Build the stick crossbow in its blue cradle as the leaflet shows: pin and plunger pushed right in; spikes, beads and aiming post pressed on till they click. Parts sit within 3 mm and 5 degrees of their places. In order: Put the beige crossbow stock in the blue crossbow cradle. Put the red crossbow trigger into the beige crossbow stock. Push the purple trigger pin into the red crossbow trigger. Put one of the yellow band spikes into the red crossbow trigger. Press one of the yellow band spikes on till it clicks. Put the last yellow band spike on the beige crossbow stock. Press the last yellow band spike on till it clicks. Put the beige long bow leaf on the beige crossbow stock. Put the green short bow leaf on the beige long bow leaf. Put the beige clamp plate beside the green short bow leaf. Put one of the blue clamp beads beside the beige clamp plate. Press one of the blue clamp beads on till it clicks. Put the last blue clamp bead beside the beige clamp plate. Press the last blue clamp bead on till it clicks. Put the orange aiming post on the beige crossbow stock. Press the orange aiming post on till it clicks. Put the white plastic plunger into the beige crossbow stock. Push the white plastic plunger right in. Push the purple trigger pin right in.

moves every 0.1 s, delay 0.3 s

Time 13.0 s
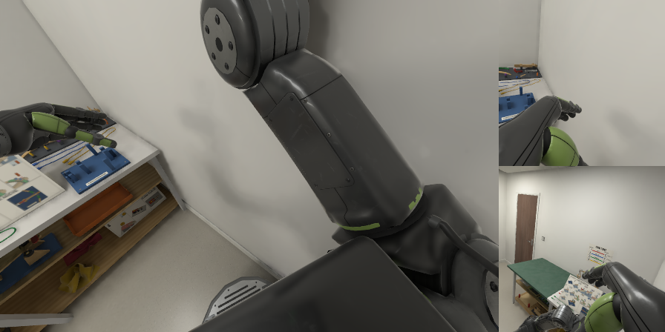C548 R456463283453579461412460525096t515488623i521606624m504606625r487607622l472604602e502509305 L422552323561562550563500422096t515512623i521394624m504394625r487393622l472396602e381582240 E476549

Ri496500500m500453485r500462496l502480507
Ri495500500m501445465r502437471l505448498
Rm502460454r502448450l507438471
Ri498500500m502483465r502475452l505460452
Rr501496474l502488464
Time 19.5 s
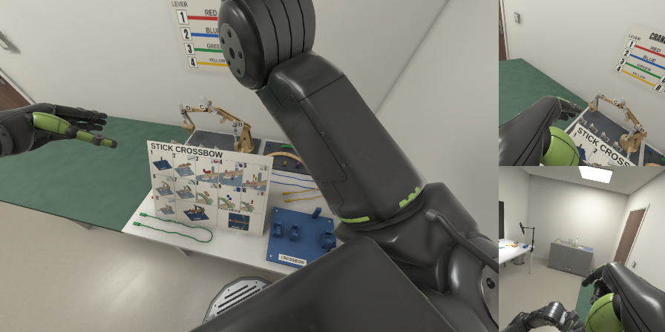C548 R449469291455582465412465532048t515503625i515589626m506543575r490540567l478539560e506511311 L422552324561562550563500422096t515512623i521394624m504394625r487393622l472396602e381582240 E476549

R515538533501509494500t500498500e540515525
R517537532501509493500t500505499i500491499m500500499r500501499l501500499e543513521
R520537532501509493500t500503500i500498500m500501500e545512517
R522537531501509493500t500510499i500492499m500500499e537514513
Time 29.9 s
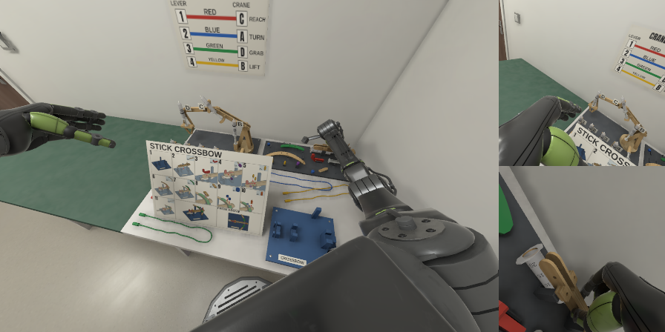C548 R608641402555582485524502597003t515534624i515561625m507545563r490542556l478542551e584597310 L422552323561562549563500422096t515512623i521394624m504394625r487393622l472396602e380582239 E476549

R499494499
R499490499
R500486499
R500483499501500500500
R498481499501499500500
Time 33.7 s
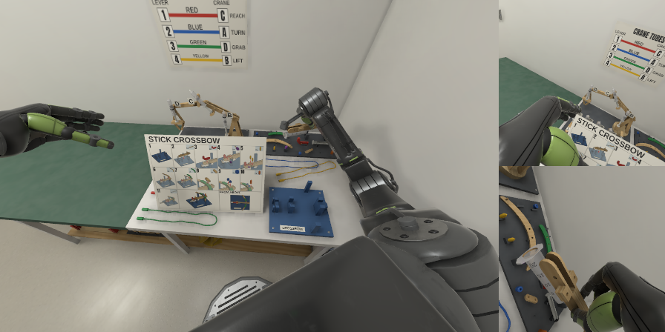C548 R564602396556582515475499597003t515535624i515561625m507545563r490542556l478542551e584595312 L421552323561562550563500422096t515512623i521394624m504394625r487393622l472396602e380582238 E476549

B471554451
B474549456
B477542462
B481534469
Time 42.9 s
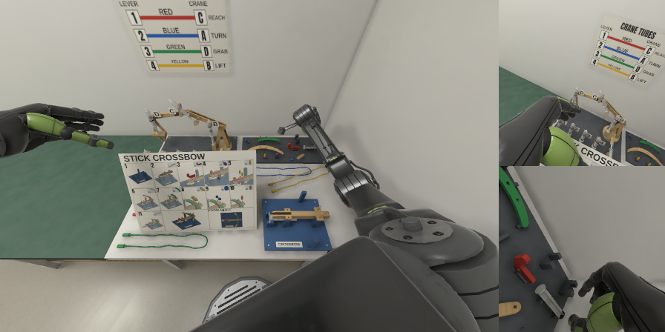C548 R575625407557582500500500600017t515524624i515569625m506543574r490540566l478539560e574598312 L421552322561562549563500422096t515512623i521394624m504394625r487393622l472396602e379582236 E476549

hold
hold
hold
hold
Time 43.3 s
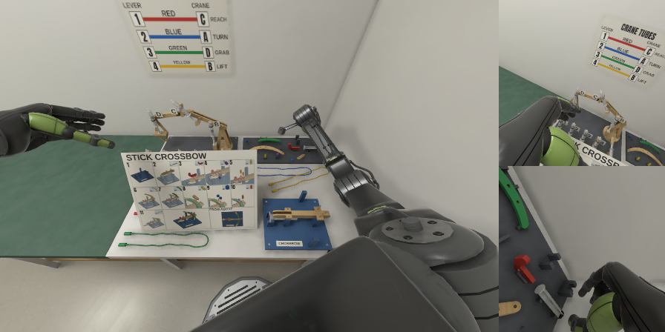C548 R575624408558582500500500600017t515524624i515569625m506543574r490540566l478539560e575598315 L422552323561562550563500422096t515512623i521394624m504394625r487393622l472396602e381582239 E476549

hold
hold
R493500500
R484503502
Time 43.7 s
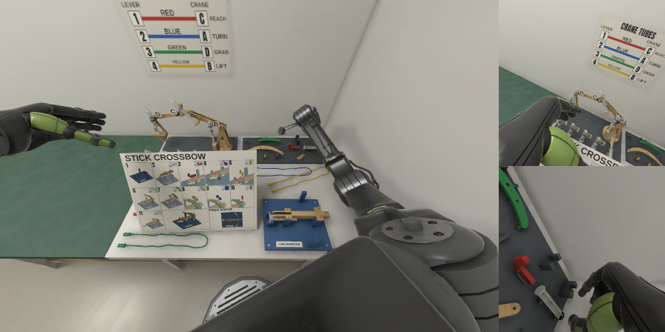C548 R575625408557582500500500600017t515524624i515569625m506543574r490540566l478539560e575598314 L422552323561562549563500422096t515512623i521394624m504394625r487393622l472396602e380582239 E476549

R471507503
R461509504
R455510505
R457509505
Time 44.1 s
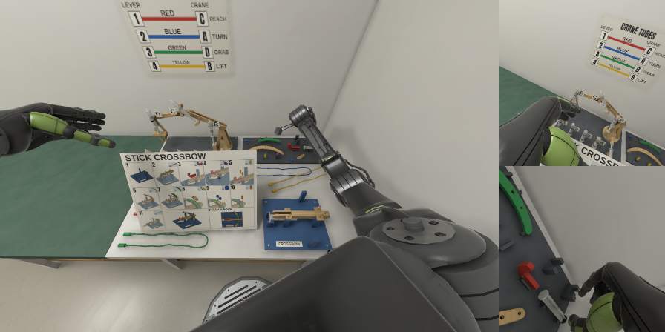C548 R570626409557582500500500600017t515524624i515569625m506543574r490540566l478539560e572598315 L421552323561562550563500422096t515512623i521394624m504394625r487393622l472396602e380582239 E476549

R467507503
R480504501
R491502500
hold
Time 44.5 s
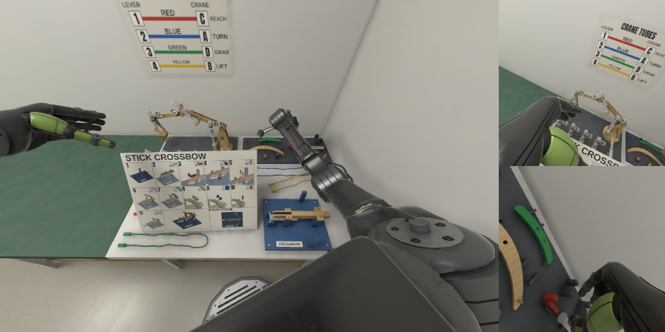C548 R552631411558582500500500600017t515524624i515569625m506543574r490540566l478539560e560598319 L422552323561562550563500422096t515512623i521394624m504394625r487393622l472396602e381582239 E476549

hold
hold
hold
hold
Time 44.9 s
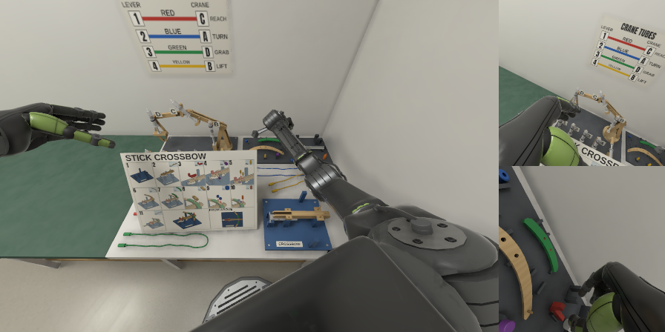C548 R549632412558582500500500600017t515524624i515569625m506543574r490540566l478539560e555598320 L422552323561562550563500422096t515512623i521394624m504394625r487393622l472396602e381582239 E476549

L501499499
hold
L501499499
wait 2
R502503499
R503508499
R504512499499501500500
R504514499
R504512499
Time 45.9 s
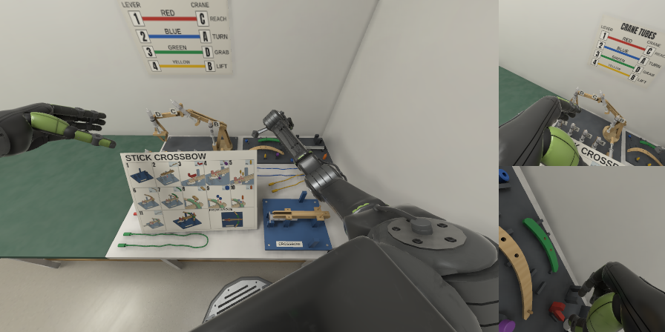C548 R549633412558582500500500600017t515524624i515569625m506543574r490540566l478539560e555598320 L422552323561562550563500422096t515512623i521394624m504394625r487393622l472396602e381582239 E476549

R504510499
R504508499
R504508499
R503506499
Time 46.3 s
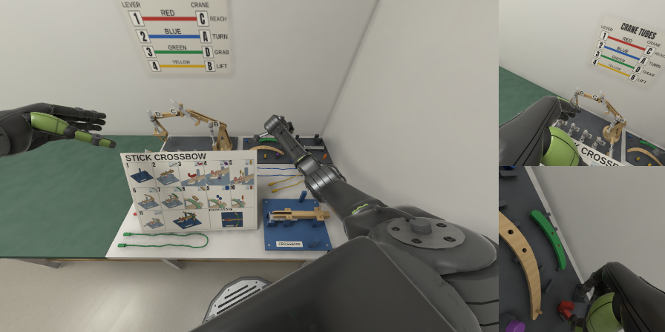C548 R551638412558582498501501600017t515524624i515569625m506543574r490540566l478539560e555599319 L422552323561562550563500422096t515512623i521394624m504394625r487393622l472396602e381582239 E476549

R503505498
hold
L500499499
hold
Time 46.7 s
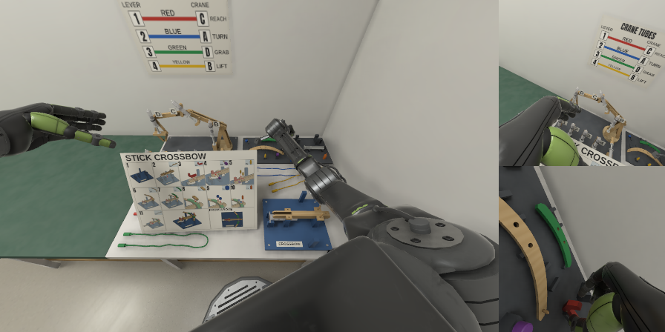C548 R552642412558582498501501600017t515524624i515569625m506543574r490540566l478539560e555600319 L422552323561562550563500422096t515512623i521394624m504394625r487393622l472396602e381582239 E476549

hold
R500499499t500504500i499496500
hold
Rt500504500i500495500
Rt500504500i500495500
Rt500504500i500495500
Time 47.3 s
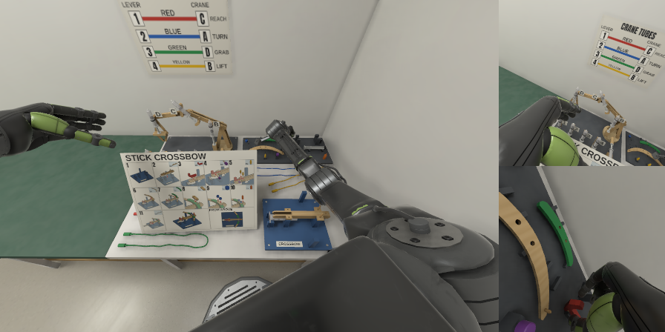C548 R553643412558582498501501600016t515525624i515569625m506543574r490540566l478539560e555600318 L422552323561562550563500422096t515512623i521394624m504394625r487393622l472396602e381582239 E476549

Ri501495500
Rt500503500i501495500
Rt500504500i501495500
Rt500504500i500495500
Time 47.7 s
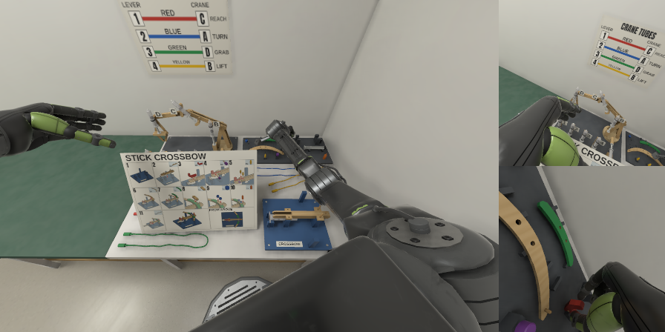C548 R552643412558582498501501600008t515530624i515562626m506544574r490540566l478539560e555600318 L422552323561562550563500422096t515512623i521394624m504394625r487393622l472396602e381582239 E476549

Rt500504500i500495500
Rt500501500i500498500
Rt501504499i501495498m500500499r500500499
Rt501508497i502491496m500500497r500500497l501500497
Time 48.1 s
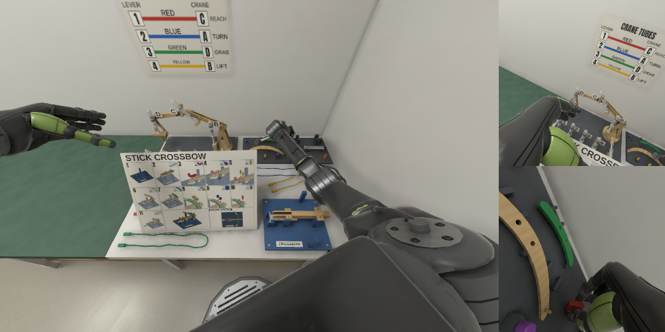C548 R552643412558582498501501600001t515534624i516557626m506544574r490540566l478539560e555600318 L422552323561562550563500422096t515512623i521394624m504394625r487393622l472396602e381582239 E476549

Rt501510497i502490496
Rt501510497i502490497m500500497r500500497
Rm500500497r500500497l501500497
Rm500500497
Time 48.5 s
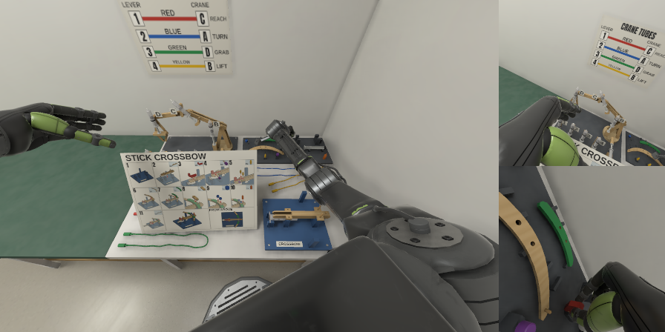C548 R552643412558582498501501600000t515535624i516555625m506544573r491540565l479539559e555600318 L422552323561562550563500422096t515512623i521394624m504394625r487393622l472396602e381582239 E476549

Rm500500497r500500497
Rm500500497r499500497l500500498
hold
R500497499m500500497r500501497l500501498
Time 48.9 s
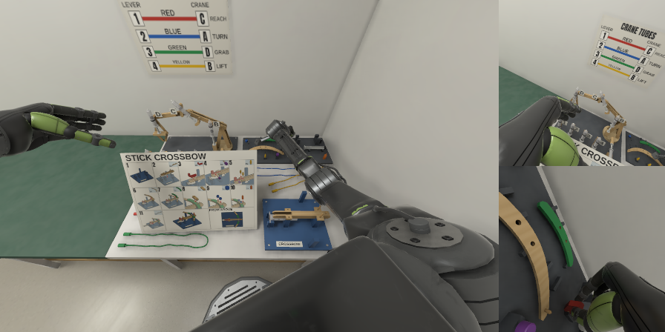C548 R552643412558582498501501600000t515536624i517555626m506544569r491540561l480539555e555600318 L422552323561562550563500422096t515512623i521394624m504394625r487393622l472396602e381582239 E476549

R500494499
R500488499
R499483498i501490496m500501498r499501499l500501499
R495479495
R489476492
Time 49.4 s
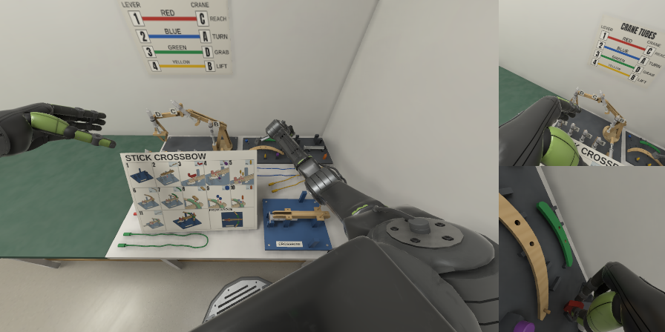C548 R552643412558582498501501600000t515536624i517555626m506544565r491540557l479540552e555600318 L422552323561562550563500422096t515512623i521394624m504394625r487393622l472396602e381582239 E476549

R480476487r500502499l500501499
R474479483
R477486484
R484491489
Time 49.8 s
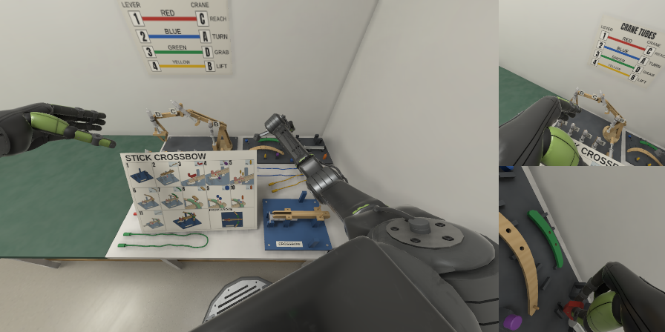C548 R550634410557582499501501600000t515536624i517555626m506545563r490541557l479541551e556599319 L422552323561562550563500422096t515512623i521394624m504394625r487393622l472396602e381582239 E476549

R492496494
hold
hold
hold
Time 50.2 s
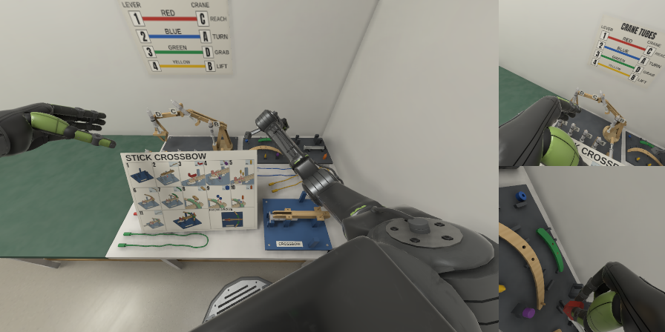C548 R541628405558582499501501600000t515536624i517555626m506545563r490543556l478542551e553601318 L422552323561562550563500422096t515512623i521394624m504394625r487393622l472396602e381582239 E476549

hold
B500502497
B501507487
B502515474
B503522461
